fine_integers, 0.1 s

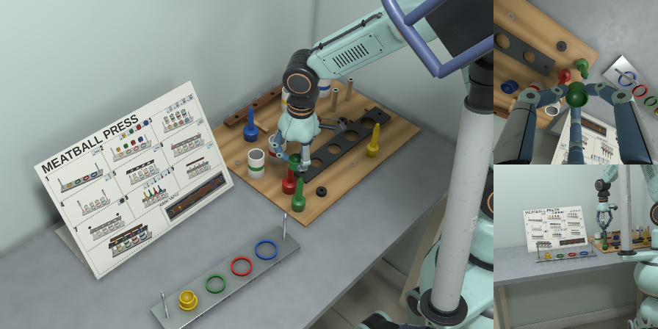R 341 246 164, 0 -1 -100, -26 97 -1, 30, tips 0 -21 146, 20 12 146, -21 12 146. Base. Camera -393 835 1128, 59 -36 -73, -53 -85 0
34094,24648,16416,-4091,31146,-93,2958,0,-2084,14604,2044,1233,14593,-2056,1170,14603,0,0,0

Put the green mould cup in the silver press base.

32315,29767,15416,-2730,31310,100,1496,0,-555,13912,-15,180,13593,-149,92,13606,-1,0,0
